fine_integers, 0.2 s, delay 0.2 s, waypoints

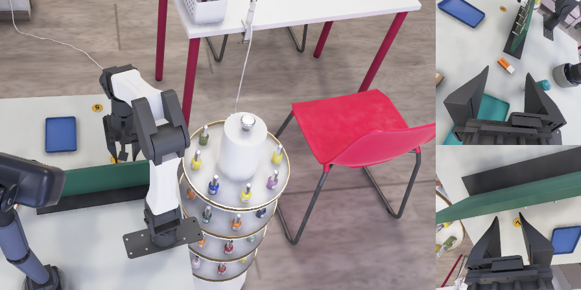R 273 -257 867, -10 4 -99, 11 99 3, 42. L 276 101 901, -5 -83 -56, -98 -6 18, 75. Camera -519 -63 2046, 52 -30 -80, -35 -93 13
27331,-25660,86688,-1652,-30322,-545,4184,27579,10053,90126,17164,-14692,7192,7500

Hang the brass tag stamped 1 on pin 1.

27725,-19929,86353,-1537,-30365,-514,4183,27573,10053,90126,17164,-14692,7192,7500
